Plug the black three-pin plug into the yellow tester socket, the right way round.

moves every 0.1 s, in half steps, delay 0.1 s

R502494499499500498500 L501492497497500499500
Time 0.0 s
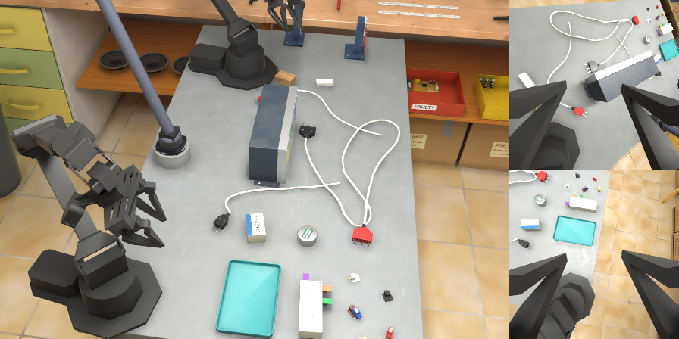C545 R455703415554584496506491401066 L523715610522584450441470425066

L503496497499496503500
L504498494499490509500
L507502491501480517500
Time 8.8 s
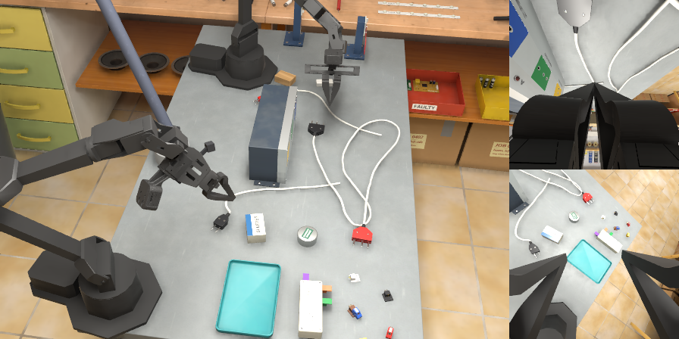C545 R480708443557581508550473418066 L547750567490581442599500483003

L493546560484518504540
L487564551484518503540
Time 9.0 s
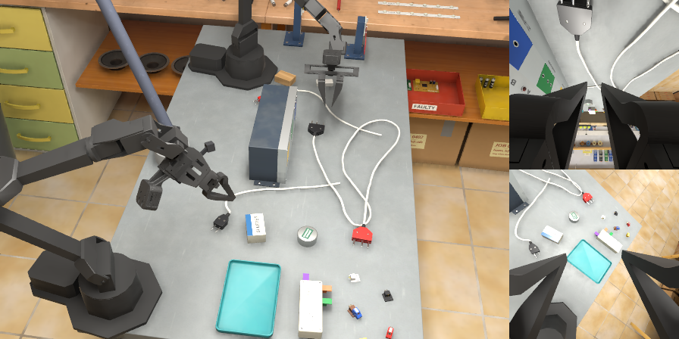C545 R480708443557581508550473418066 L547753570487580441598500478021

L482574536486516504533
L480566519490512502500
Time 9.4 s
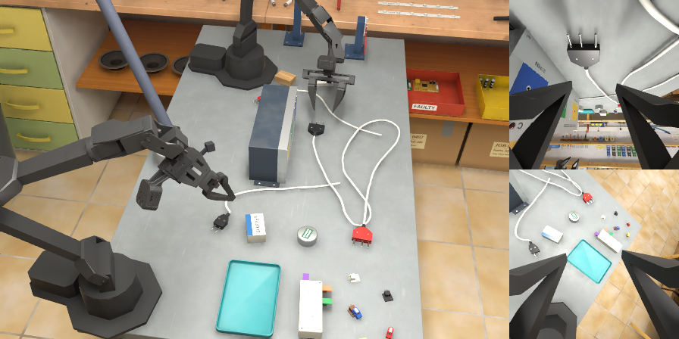C545 R480708443557581508550473418066 L544764578479575438594499467057

hold
hold
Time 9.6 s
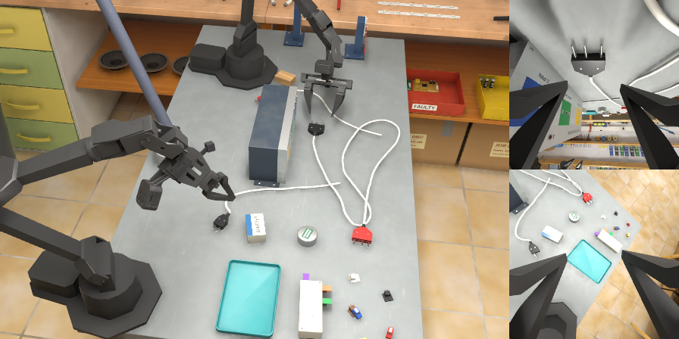C545 R480708443557581508550473418066 L543767578478575437594499465063

hold
L502498499
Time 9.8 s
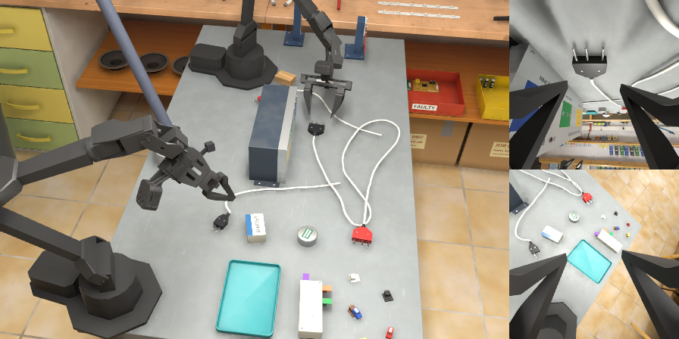C545 R480708443557581508550473418066 L543768579477574437594499465063

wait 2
L499506492498504501500
L496518486497508503500
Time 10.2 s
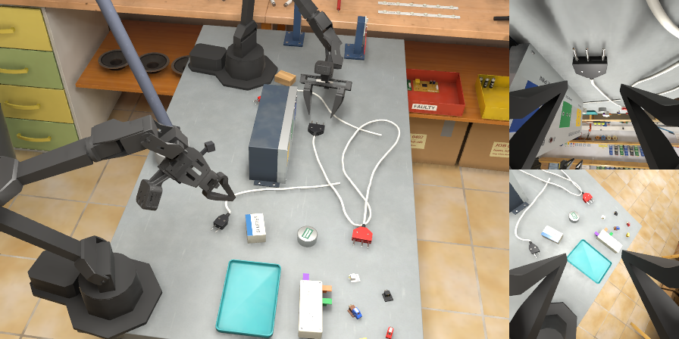C545 R480708443557581508550473418066 L543768579477574437594499465063

L497532482497510503500
L498540479497508503500
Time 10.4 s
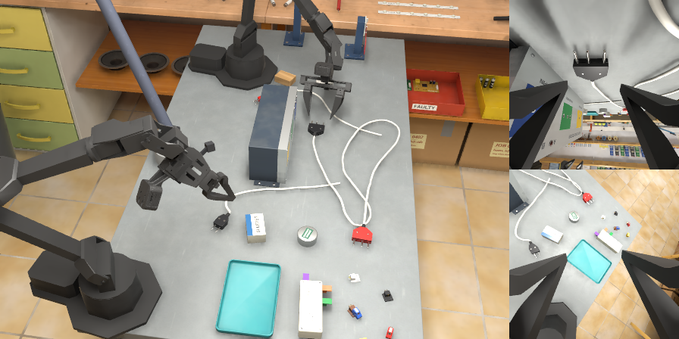C545 R480708443557581508550473418066 L542770578476574437593500464063

L497540484
L496534491500502500500
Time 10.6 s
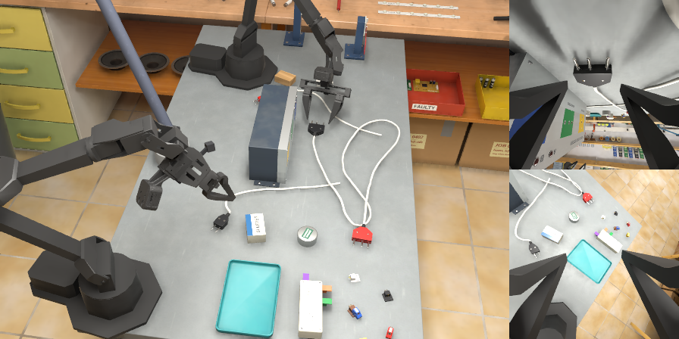C545 R480708443557581508550473418066 L542773577472573438592502461063

L498520494500500500500
hold
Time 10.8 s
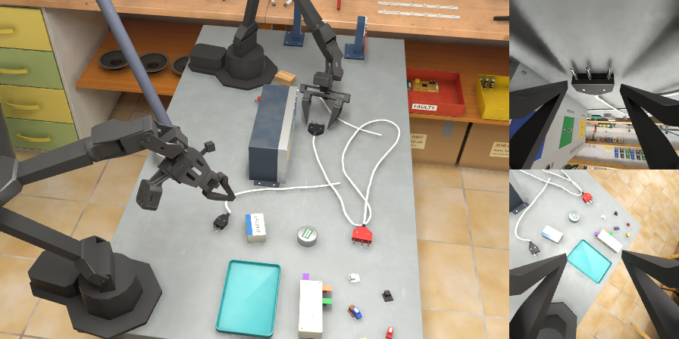C545 R480708443557581508550473418066 L541776577472573438592502460063

hold
hold
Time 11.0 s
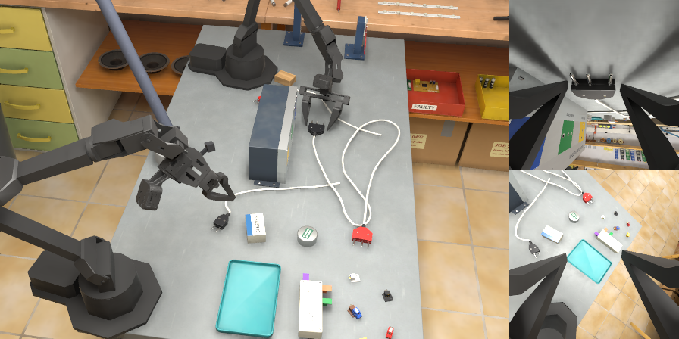C545 R480708443557581508550473418066 L541778577472573438592502460063

L499498498498500501460
L499498498498500501460
L499498498500500500460
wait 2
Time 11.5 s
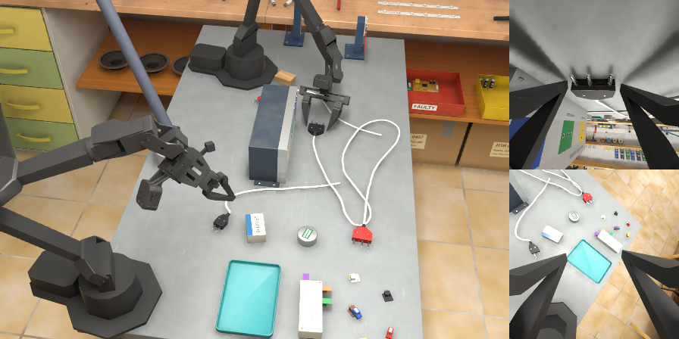C545 R480708443557581508550473418066 L541778577471573438592502460063

L498498496500500500460
L497498497500500500460
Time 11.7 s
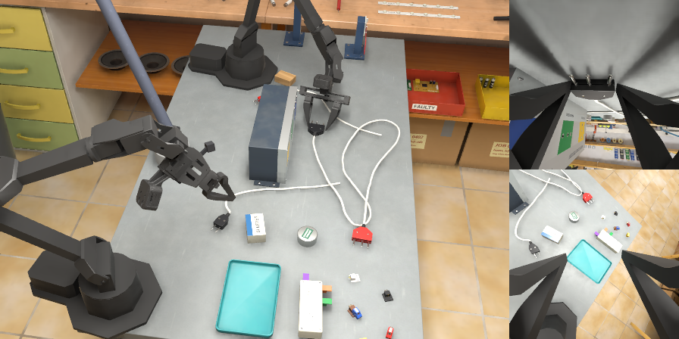C545 R480708443557581508550473418066 L541778577472573438592502461053

L497498497500500500490
L497498497500500500490
L497498497500500500490
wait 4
R500492500 L506476498498498494500
L512450497497496488500
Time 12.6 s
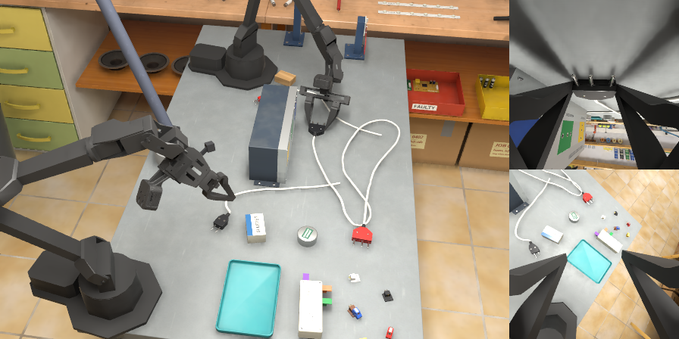C545 R480708443557581508550473418066 L541778577472573438592502461048

L524416494494494481500
R502492504498498496500 L533386486493492473500
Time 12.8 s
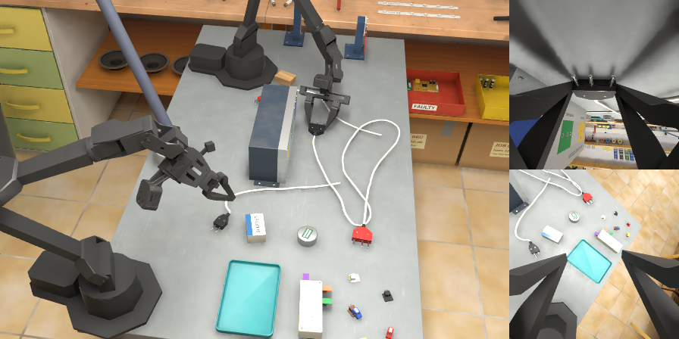C545 R480708443557581508550473418066 L542777577473574438592502461048

R513494521498492494500 L533380475490488467500
R528496540497482493500 L529382462491486463500
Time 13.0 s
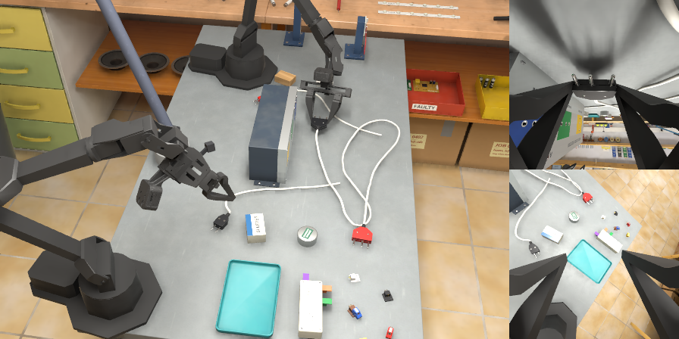C545 R480708443557581508550473418066 L543771577477574437593497464048

R550500568496470491500 L519392448490486461500
R567502587493462490500 L512402441489486459500
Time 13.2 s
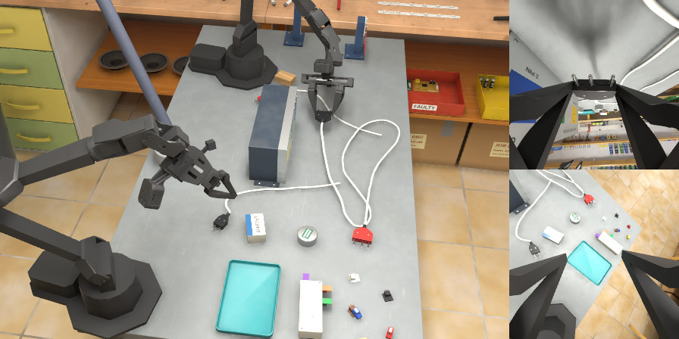C545 R481708444558581509551472419066 L545765576484575436594492467048

R576498603495458487500 L506408437489484459500
R578498613496456486500 L503410436489484459500
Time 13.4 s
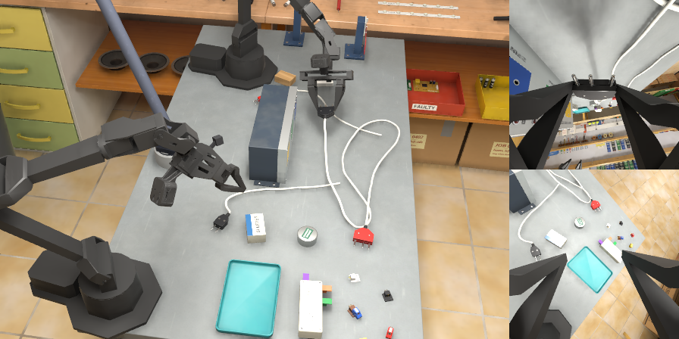C545 R486710451558581513560469426066 L546757571495575434594481472048

R576496613496456486500 L503412436489484459500
R575496611496456486500 L501414436489484459500
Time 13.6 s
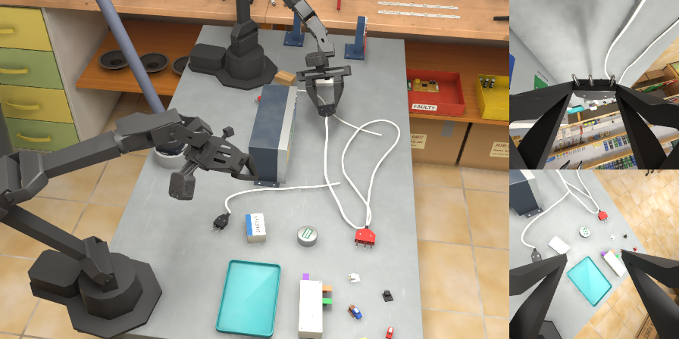C545 R492711459558580519568466434066 L546752566506574433593472477048

R575496610496458486500 L501416436488484457500
R576494609496458486493 L500418437488486457500
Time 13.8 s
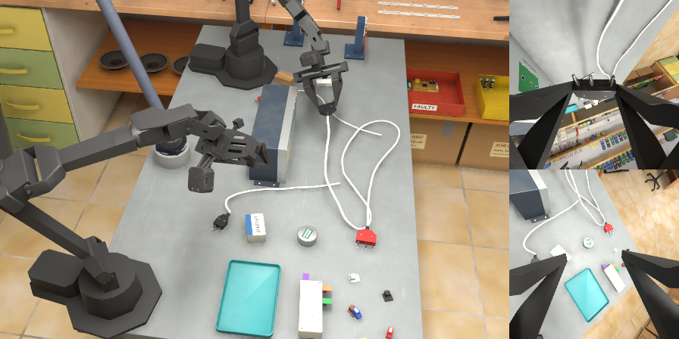C545 R498712468557579524575464444066 L545748562515572433591463481048

R573492600496460486500 L498426438491490458500
R566490589497464488500 L496438443493492462500
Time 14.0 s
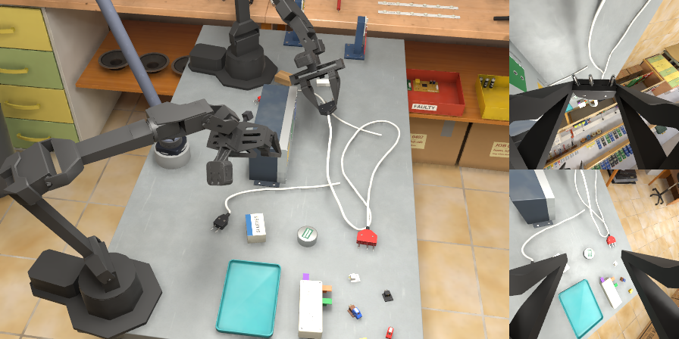C545 R502713474556578528579461452065 L545746559523570433589457486048

R562488580499466487493 L493448447496494465500
R555486574500468489500 L492456449498496464500
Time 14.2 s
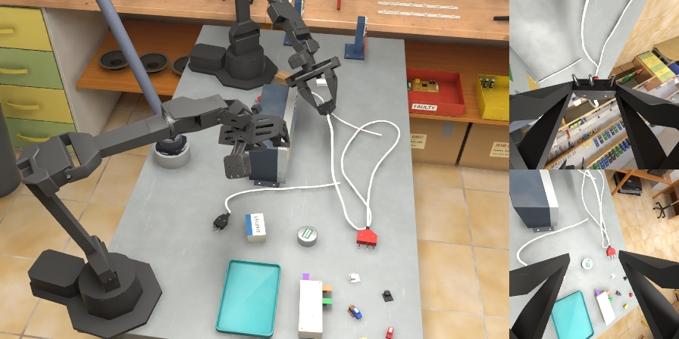C545 R509714483554577534583458464059 L544741553534566433585448492048

R552486571498468490493 L492460449500496463500
R555484572498466490500 L490460450499494461500
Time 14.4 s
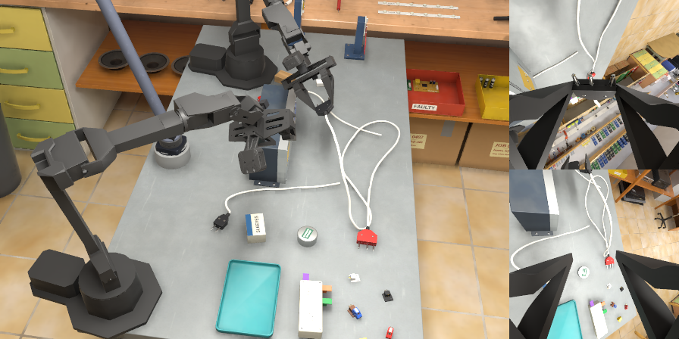C545 R514714489552577538585456473052 L543739550541563434582443496048

R559484577496462491493 L490456446498492460500
R563484582496458491500 L486452441497490458500
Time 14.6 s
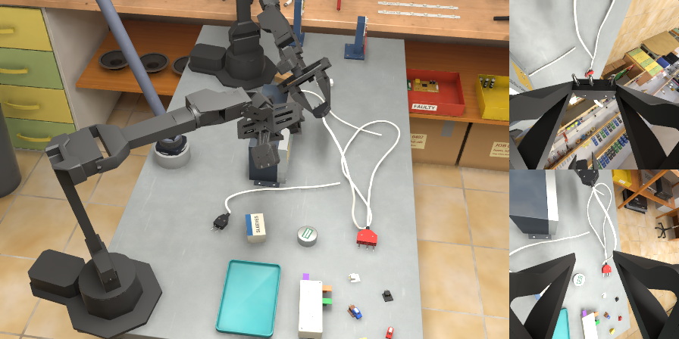C545 R518714494550576541587454482045 L542737547547559435578437499048

R565486588496458491493 L482448436497490456500
R562490589498462490500 L481448439494490459500
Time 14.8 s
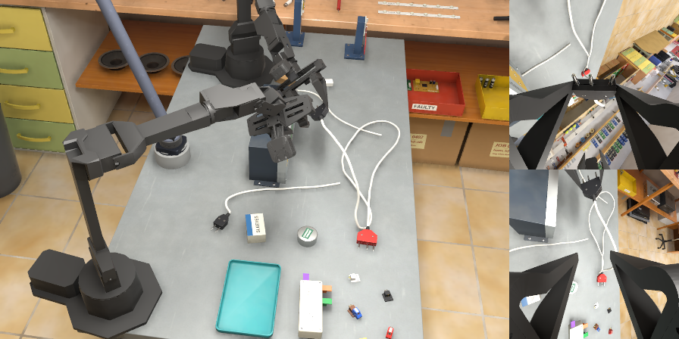C545 R523715500546576545587452493038 L541735543555554436571430502048

R554494586500468489493 L483452444493490464500
R542500578501478491500 L487458453494490470500
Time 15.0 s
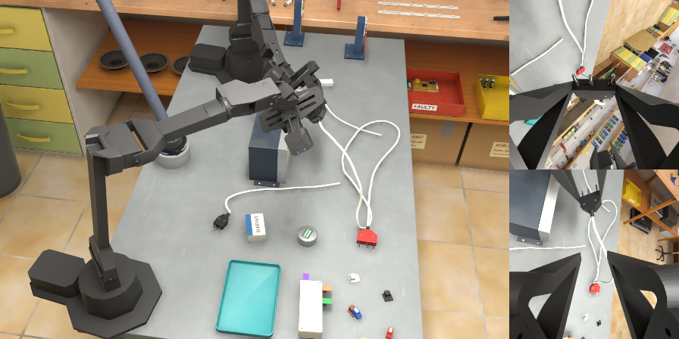C545 R527715505543577548587450501031 L540733539561549438565424504048

R530504566 L491462463494492476500
R520500548 L495468472495494483500
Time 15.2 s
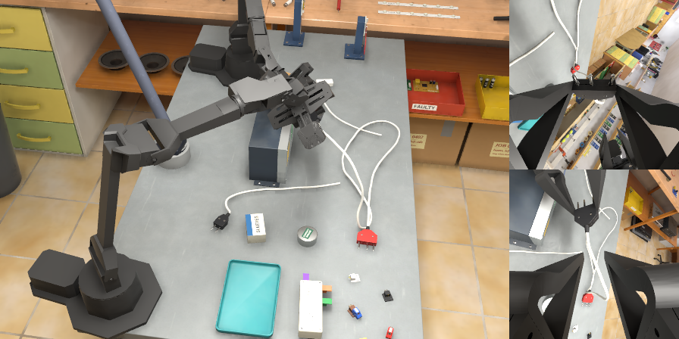C545 R532717513540576551585449511024 L538730534568541439556418507048

R511492530
hold
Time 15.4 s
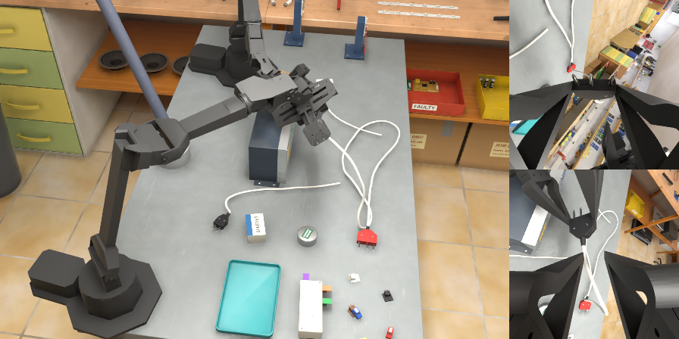C545 R534719517538576552585449513024 L537729532571538440552415508048

hold
hold
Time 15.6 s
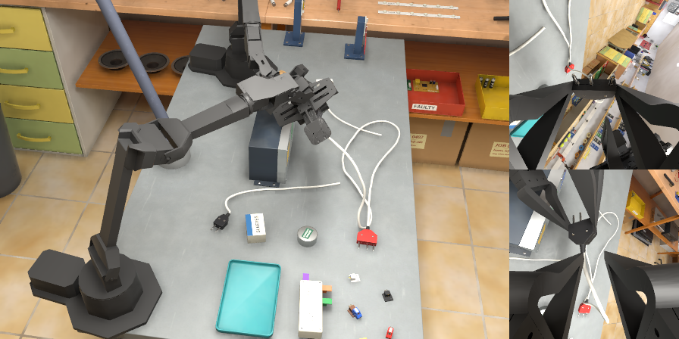C545 R534720519538577552585449513024 L537729532572537441550414508048

R503480503502502495500
R500490506494504496500
R498504510486508497500
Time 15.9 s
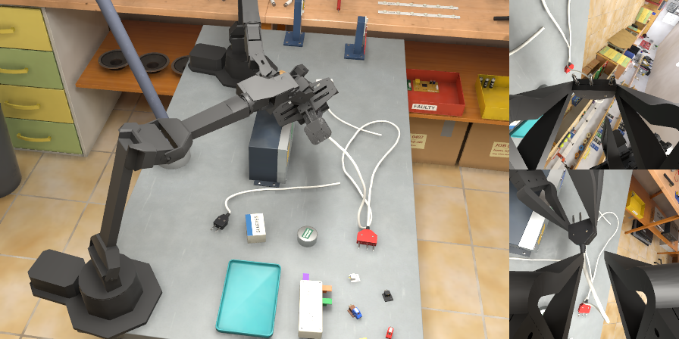C545 R534720519538577552585449513024 L537729532572536441550414508048

R494518516476512499500
R494528518470514500500
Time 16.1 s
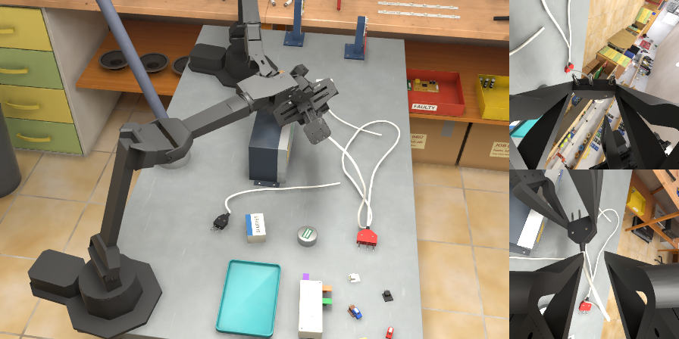C545 R535721518539578548586450512024 L537729532572536441550414508048

R499530518471514499500
R505528517475512498500
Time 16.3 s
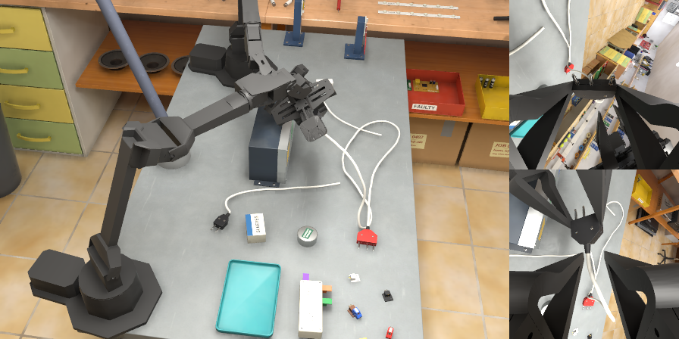C545 R534724520540583540587452512024 L537729532572536441550414508048

R511514517485508495500
R515502515495504493500
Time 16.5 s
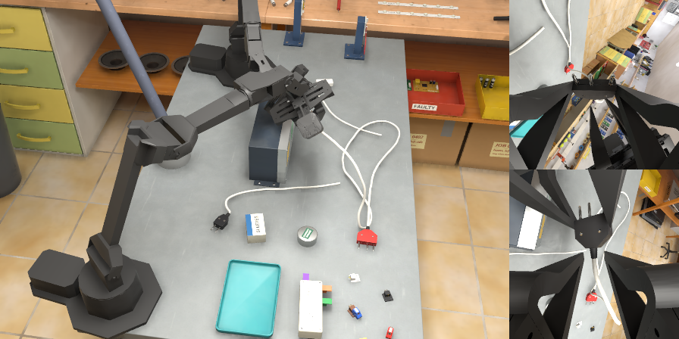C545 R534729521540586532588454513024 L537729532572536441550414508048

R514490512
hold
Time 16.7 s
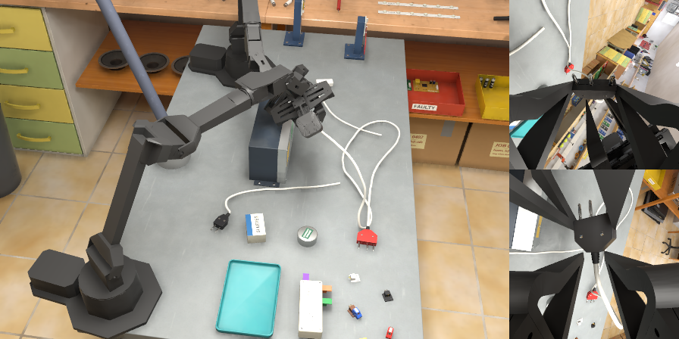C545 R535731522541587528588454513025 L537729532572537441550414508048

hold
hold
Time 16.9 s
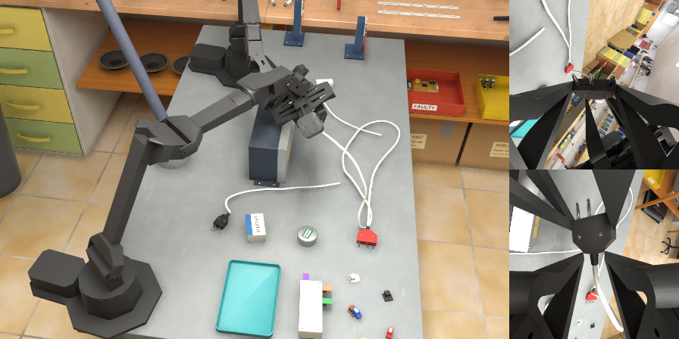C545 R535731522541587528588454513025 L537729532572537441550414508048

hold
R501478508504498494475
hold
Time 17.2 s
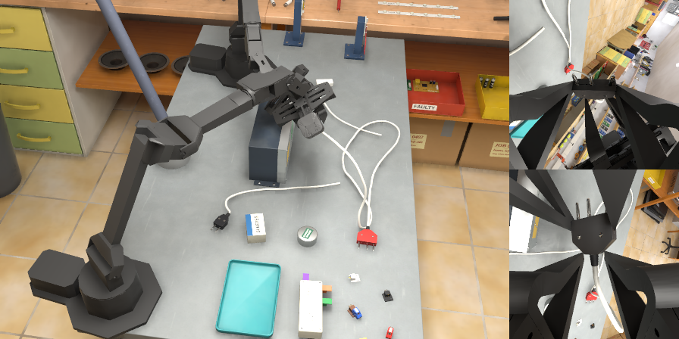C545 R535732522541587528588454513025 L537729532572537441550414508048

hold
hold
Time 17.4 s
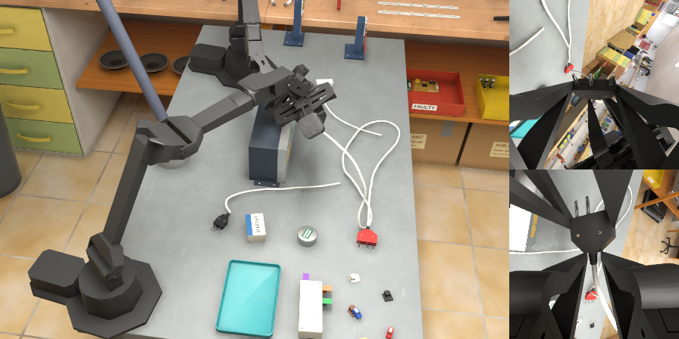C545 R536732522542587527588454513012 L538729532573536442550414509048

hold
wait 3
L494480492495502498518
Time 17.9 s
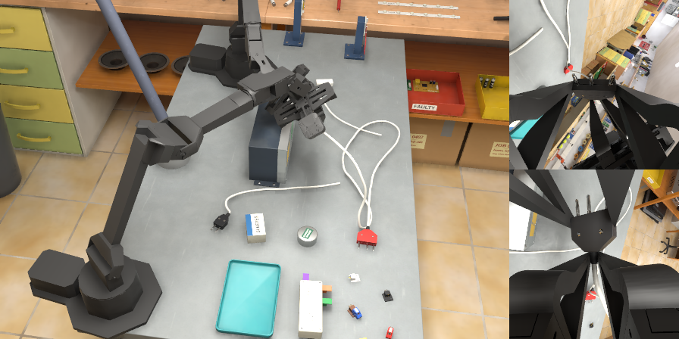C545 R536731522542587527588453513008 L538729532573536442550414509048

hold
hold
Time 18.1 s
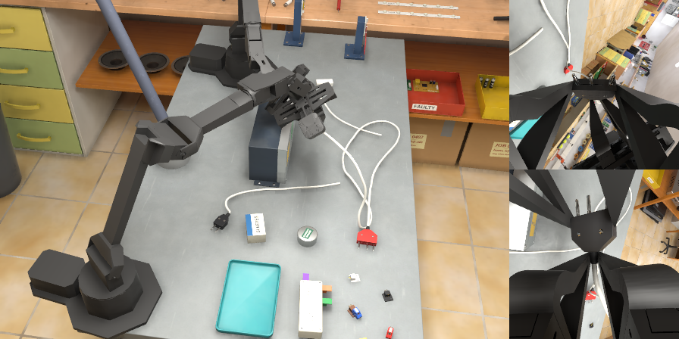C545 R536731522542586528588453513008 L537729532573536442550414509052

R500480504503500497500 L498482494
hold
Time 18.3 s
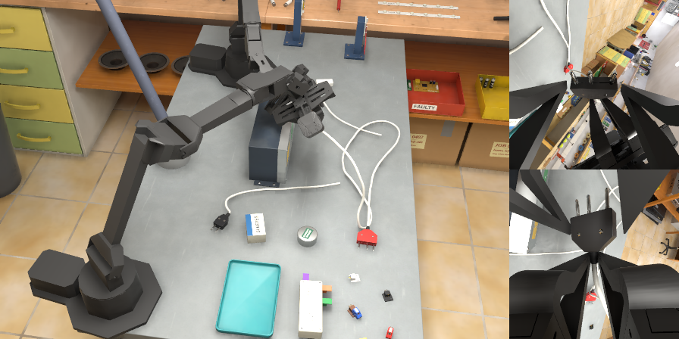C545 R535731523542586528587453514008 L537729532572536441550414509066

L498482496496500500500
L492474506
L479458522
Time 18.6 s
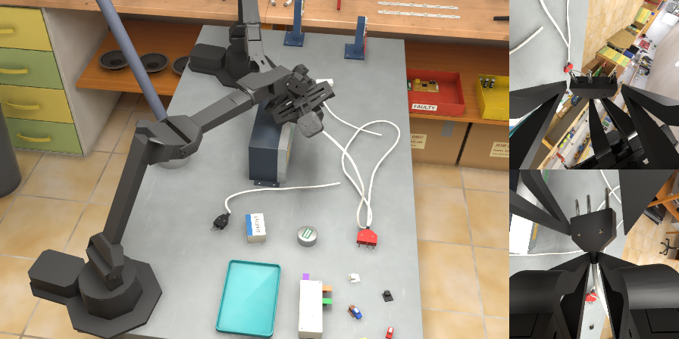C545 R535731523542586528587453513008 L537729532572536441550414509066

R506474498504496494500 L455440543493500499500
R512466493508490488500 L431420564
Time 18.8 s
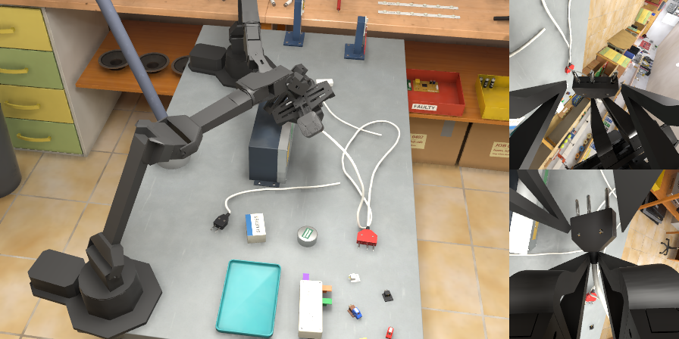C545 R535731523542586528587453513008 L536728533572537442550414508066

R518466492513480484500 L419418580493502499500
R524472494518470481500 L418428593498506496500
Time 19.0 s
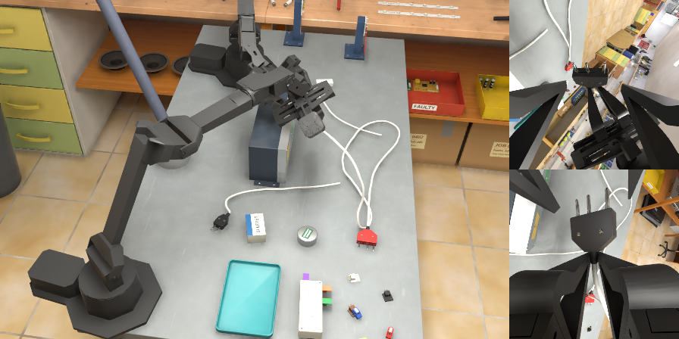C545 R536732524542586530586452517008 L530724538572536441550414509066

R527480497522464480500 L432440607505510496500
R528502504521462483500 L452452603507512495500
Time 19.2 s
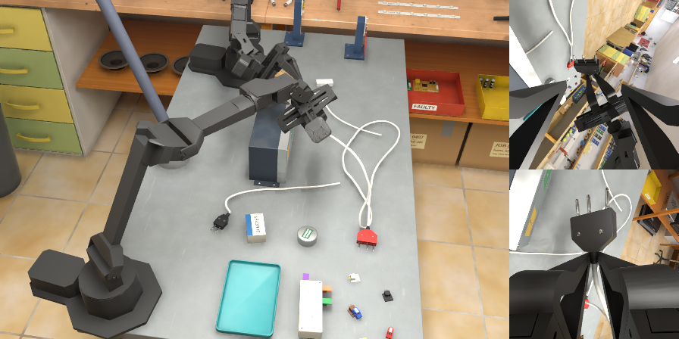C545 R538734523541584537583449524008 L524719545572536440549413506066

R524510505518470486500 L475466576
R515504505514482492500
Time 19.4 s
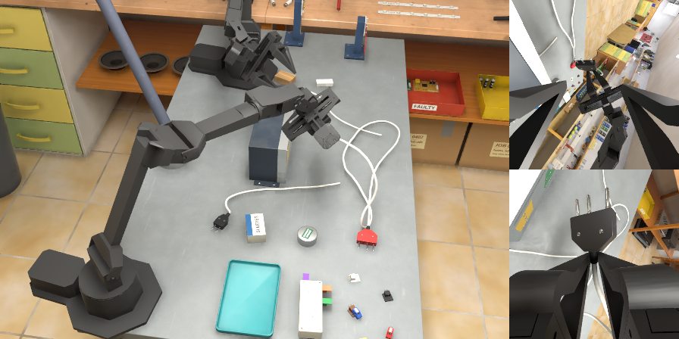C545 R540736523540580545577444531008 L520716553570537439548412501066

L497484519
R503494503
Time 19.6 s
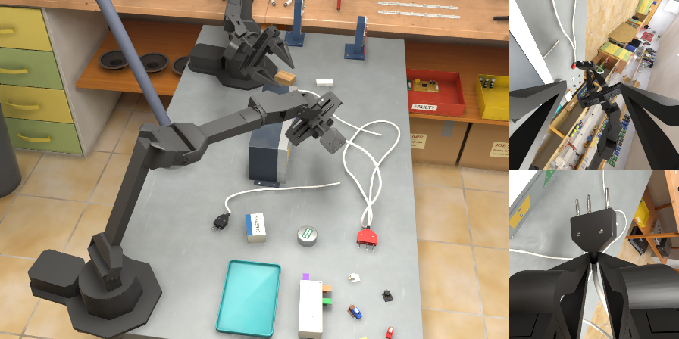C545 R541737524539578549575442533008 L519716556569537438548412501066

hold
hold
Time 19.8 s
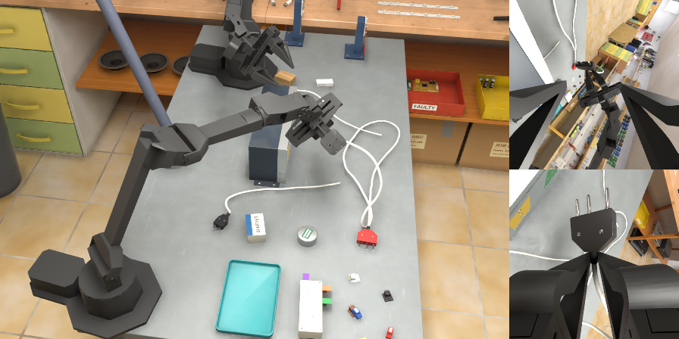C545 R541737524538578550575442532008 L519716556569537438548412501066

R507492501504494494500
R512496502507486491500
